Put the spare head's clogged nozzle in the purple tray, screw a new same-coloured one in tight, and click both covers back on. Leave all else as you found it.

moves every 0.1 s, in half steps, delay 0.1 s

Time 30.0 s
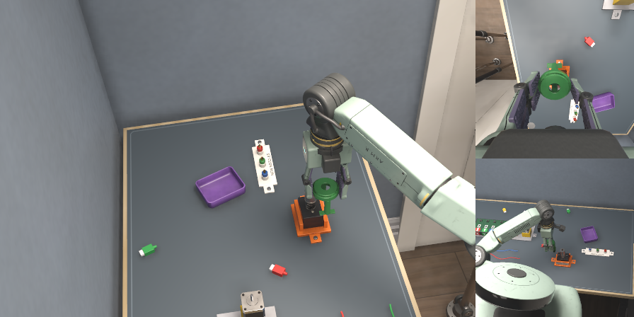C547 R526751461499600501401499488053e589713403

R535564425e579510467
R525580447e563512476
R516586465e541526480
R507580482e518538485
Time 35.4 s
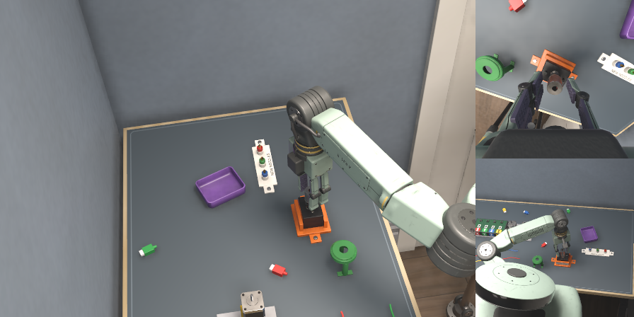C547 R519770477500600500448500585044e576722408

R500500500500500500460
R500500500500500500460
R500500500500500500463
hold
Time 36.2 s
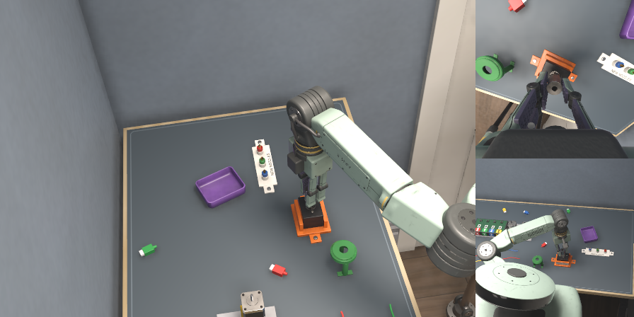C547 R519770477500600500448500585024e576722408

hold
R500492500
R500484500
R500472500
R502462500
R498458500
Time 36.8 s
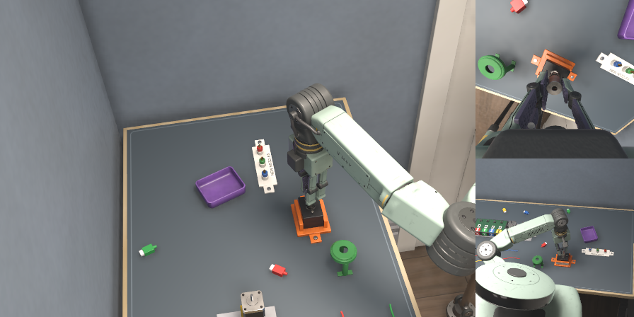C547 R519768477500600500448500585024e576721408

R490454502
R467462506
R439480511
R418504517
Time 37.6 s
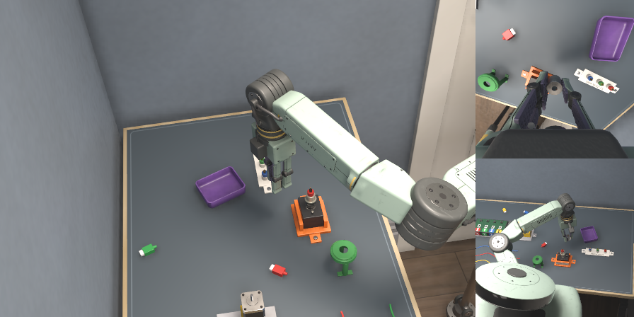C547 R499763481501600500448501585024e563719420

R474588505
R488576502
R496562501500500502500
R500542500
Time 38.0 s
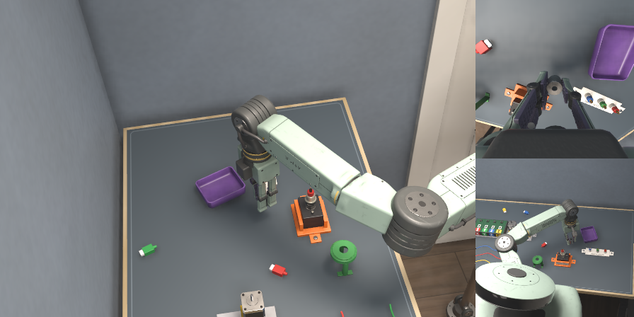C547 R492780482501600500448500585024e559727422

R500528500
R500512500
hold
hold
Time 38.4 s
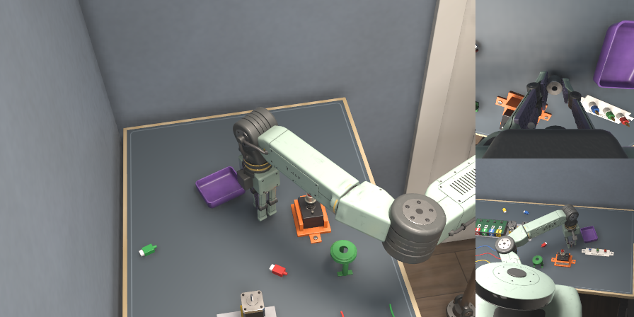C547 R492786482500600500447500585024e559730421

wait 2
R500506500
R500512500
R500514500
R500510500
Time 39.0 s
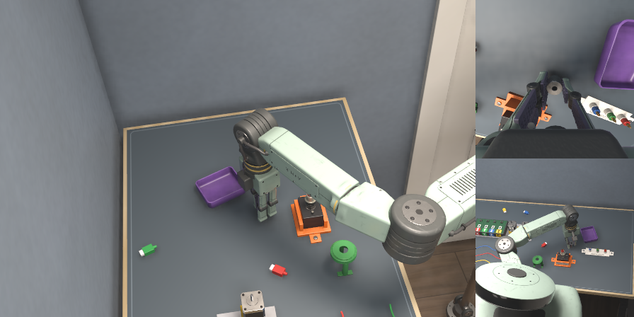C547 R492787482500600500447500585024e559731421

R500506500
R500502500500500500516
hold
hold
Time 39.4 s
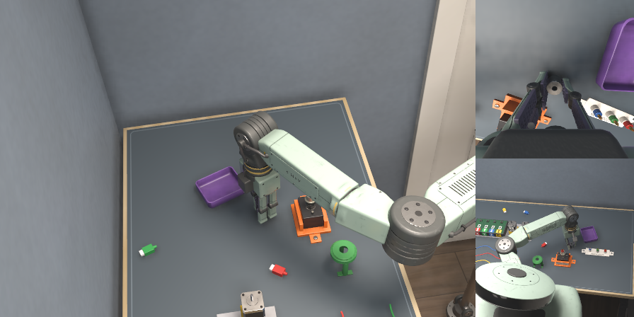C547 R492789482500600500447500585026e559732421

hold
hold
hold
R500480500500504500500
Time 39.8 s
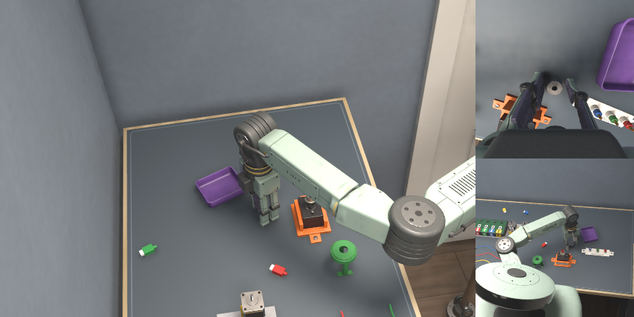C547 R492789482500600500447500585040e559732421

R500458500500510500485
R500430500500528500500
R502412500500548500500
R508402499500566500500
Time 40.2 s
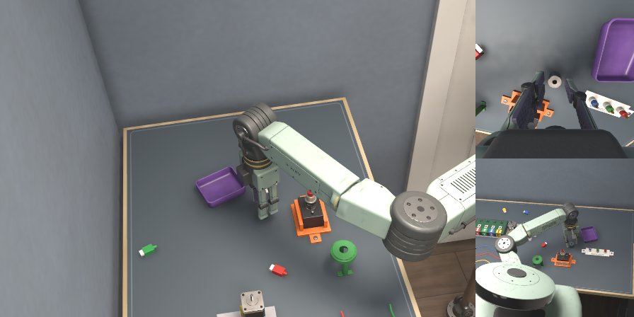C547 R492781482500600500456500590034e559728422

R522402496500576500500
R547418491500580500500
R570442485500578500500e543470466
R584468483500574500500e555472455
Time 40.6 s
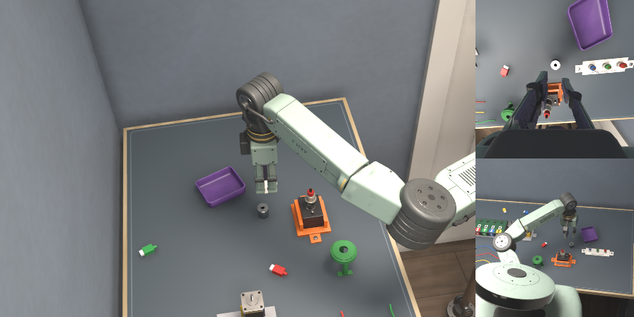C547 R497762481500600500505500600025e562721421

R588488482500564498500e553486456
R577502486500548498500e542504462
R559508489500534498500
R537510493500518498500
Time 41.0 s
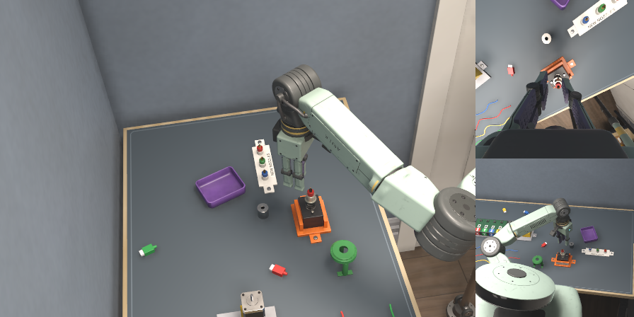C547 R514757478499600500548500588025e572718412

R520512496500508498500
R506510499
hold
hold
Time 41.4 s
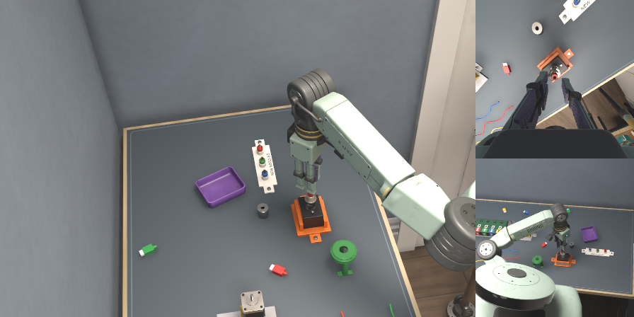C547 R519759477500600500556500583025e575720409

hold
hold
R500520500
R502536500
R502540500
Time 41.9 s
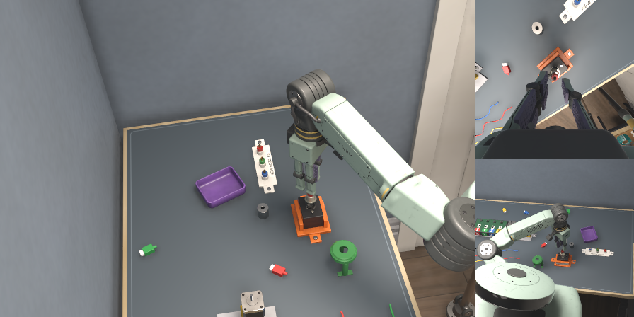C547 R519761477500600500556500583025e575720409

R500530500
R500516500
hold
hold
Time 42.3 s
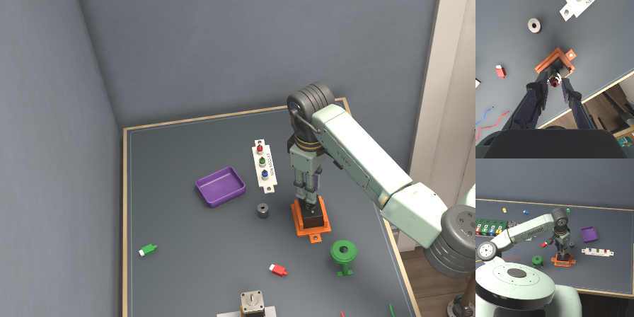C547 R519767477500600500556500583025e575723408

R500498500500500500475
hold
hold
hold
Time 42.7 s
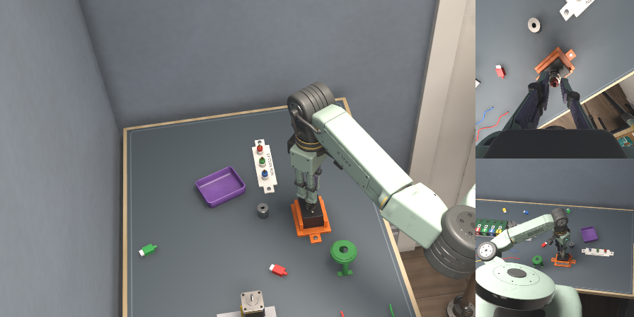C547 R519767477500600500556500583018e575723408

hold
hold
hold
hold
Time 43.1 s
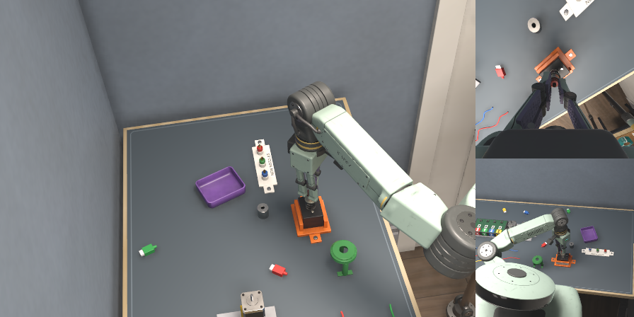C547 R519767477500600500556500583012e575723408

R498500500500474500500
R498500500500444500500
R498500500500416500500
R498500500500398500500
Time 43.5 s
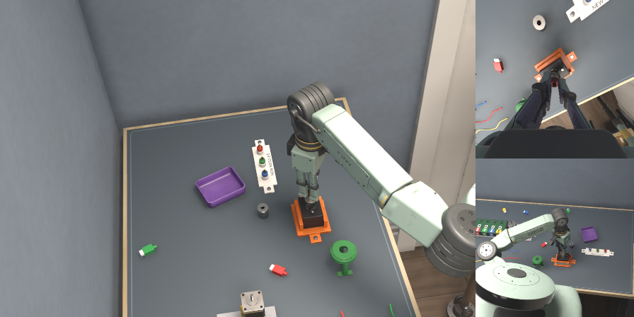C547 R519767477500600500540500591012e575722409

R498500500500388500500
R498500500500388500500e515458505
R498500500500388500500
R500500500500388500500e511476502
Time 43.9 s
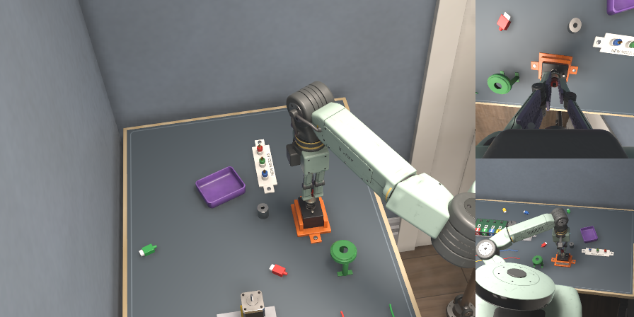C547 R519767477500600500468500595012e578715409

R500500498500390500500e504494499
R500500498500390500500e502494502
R500500498500388500500e500502500
R500500498500388500500
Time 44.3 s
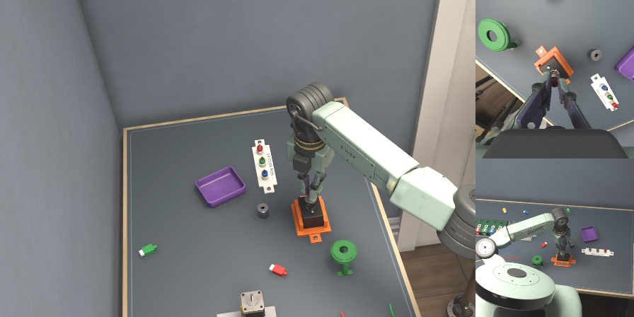C547 R519767477500600500410500543012e579711410

R500500498500388500500e500504498
R500500500498388500500e498500500
R500500500500388500500e494512499
R500500500500388500500e500500500
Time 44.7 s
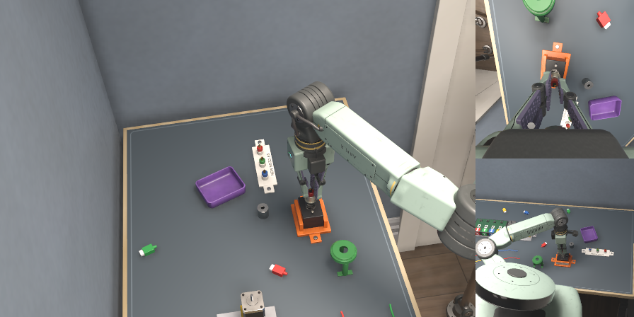C547 R519767477500600500406500466012e579712410

R500500498500388500500e498504500
R500500500500390500500e500500500
R500500500500390500500e502494502
R500500500500390500500e500500500
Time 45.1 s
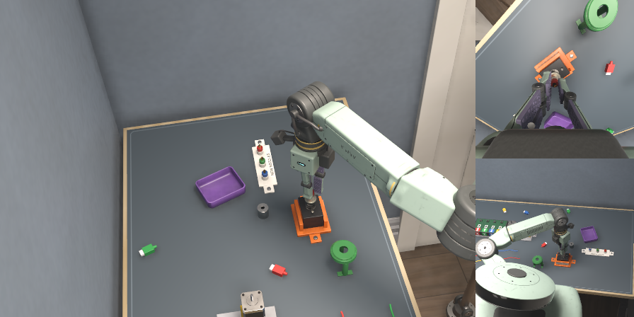C547 R519767477500600500459500409012e579712410

R500500500500386500500
R500498500500386500500e500504498
R500498500500388500500e500500500
R500498500500390500500e495512497
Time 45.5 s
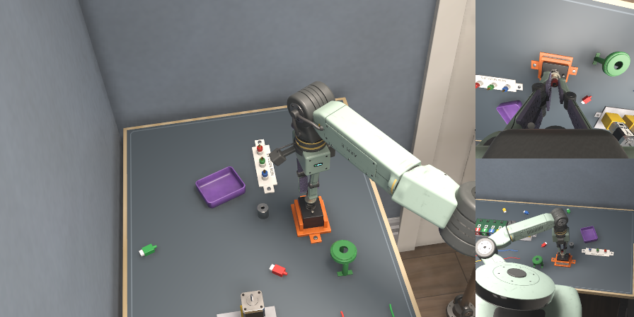C547 R519767477500600500536500407012e579711410

R500498500500388500500e500498500
R500498500500390500500e500502500
R500498500500388500500e502498500
R500496500500390500500
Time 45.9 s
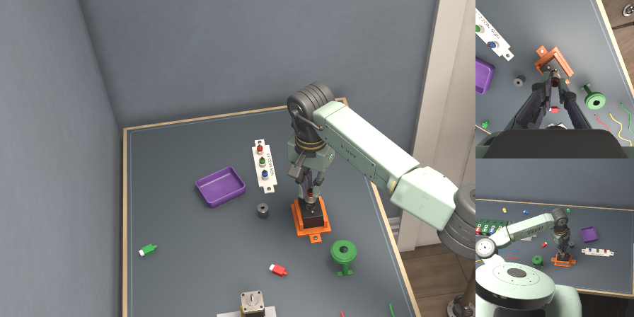C547 R519767477500600500587500451012e579712410

R500496500500404500500
R500496500500424500500
R500496500500458500500
hold
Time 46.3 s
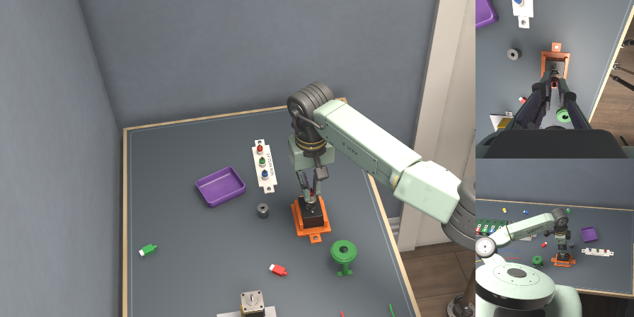C547 R519767477500600500598500520012e581707411

hold
hold
R500500500500500500500
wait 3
R500498500500502500510
R500496500500508500509
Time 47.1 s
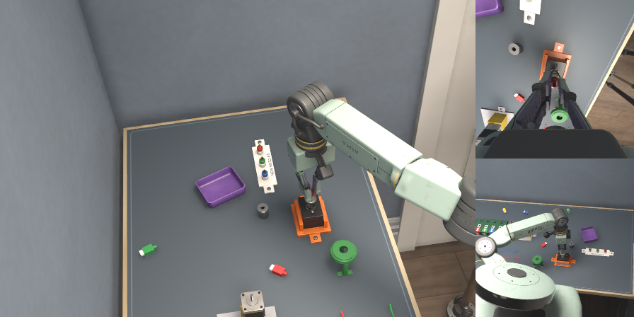C547 R519767477500600500595500532012e581706411

R500496500500530500500
R500500500500556500500
R500502500500584500500
R502500500500604500500
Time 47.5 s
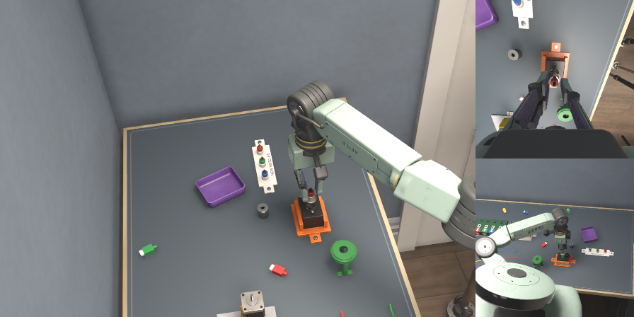C547 R519766477500600500598500518021e580708411

R500500500500612500500e486548488
R500500500500614500500
R500502498500616500500
R500500500500614500500
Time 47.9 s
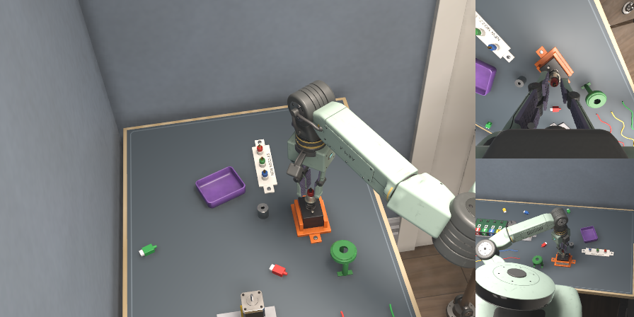C547 R519766477500600500579500439021e577717409

R500500500500614500500e494516499
R498500500500614500500e498502500
R500502498500614500500
R500502500500614500500e502496500
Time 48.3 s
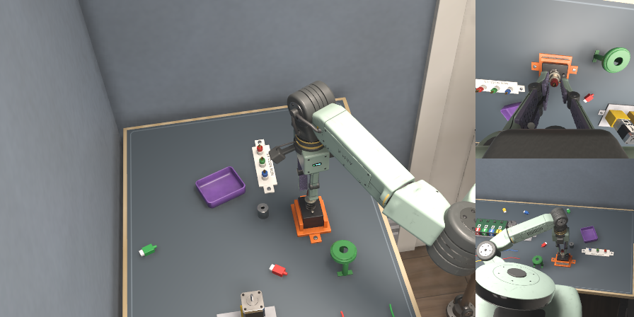C547 R519766477500600500510500401021e576721408

R498502500500612500500
R500498500500614500500e502492502
R500500502500614500500e502496500
R500500500500614500500
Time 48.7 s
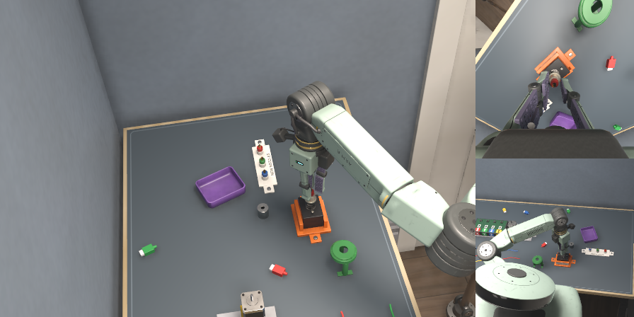C547 R519767477500600500434500425021e576721408

R500500500500616500500e502496500
R498502500500616500500
R500500500500612500500e500500500
R500500502500616500500e502496500
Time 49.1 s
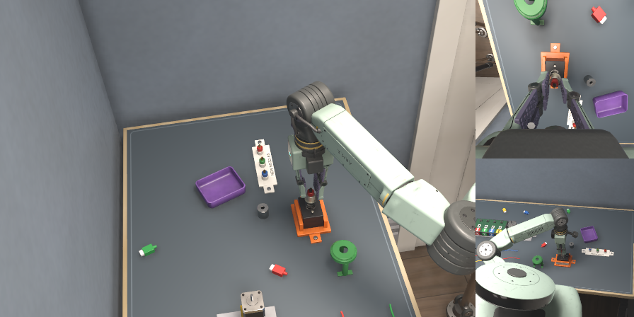C547 R519767477500600500401500486021e576721408

R500500500500616500500
R500500500500614500500e500500500
R500502500500614500500e502496500
R502500500500610500500
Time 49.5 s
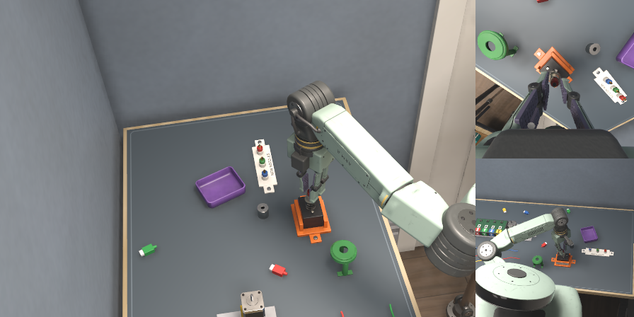C547 R519767477500600500423500563021e575722409

R500500500500596500500e500500500
R500502500500574500479e504486501
R500500500500544500500
R500498502500510500500
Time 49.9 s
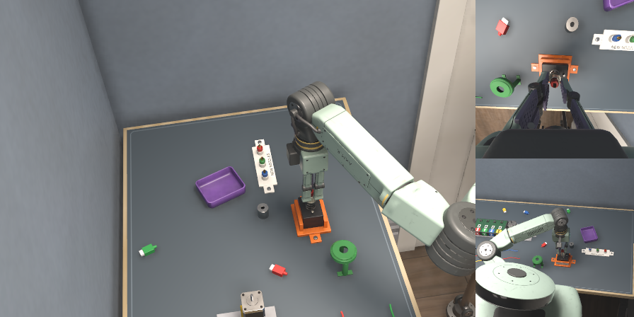C547 R519767477500600500489500599020e576721408

R500500500500474500500
R500500500500448500500
R500500500500420500500
R498500500500402500500
